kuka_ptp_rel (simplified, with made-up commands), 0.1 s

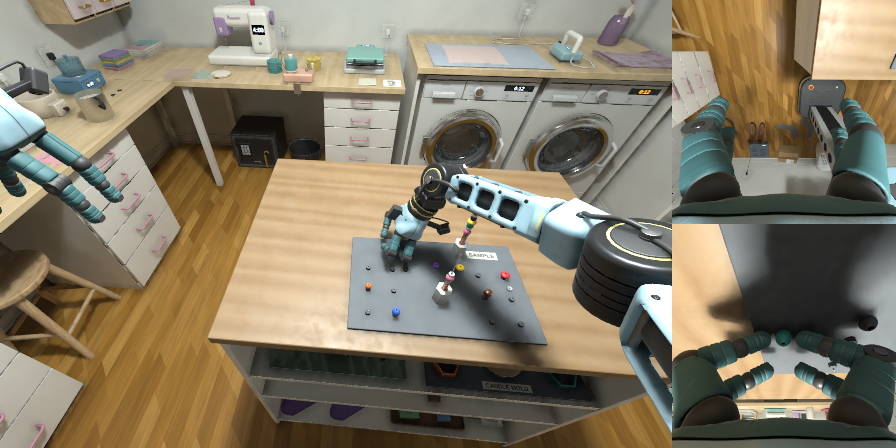R joints 82 17 -104 49 -64 62 24, 600 -77 10, 0 37 -93, -100 0 0, 21, tips 19 -19 109, 19 18 109, -19 18 109, -19 -18 109. L joints 3 116 18 108 121 -100 114, 375 381 323, 0 0 -100, 0 -100 0, 112, tips 19 66 131, 19 -66 131, -19 -66 131, -19 66 131. Torso joints 721. Base. Camera 134 9 563, 69 6 -72, 9 -100 0

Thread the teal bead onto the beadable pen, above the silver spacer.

R: GRIP(19.2)
R: SET_thumb({thumb_x 0.0, thumb_y 2.9, thumb_z -0.1})
R: SET_index({index_x 0.0, index_y -2.6, index_z -0.1})
R: SET_middle({middle_x 0.0, middle_y -2.6, middle_z -0.1})
R: SET_ring({ring_x 0.0, ring_y 2.6, ring_z -0.1})
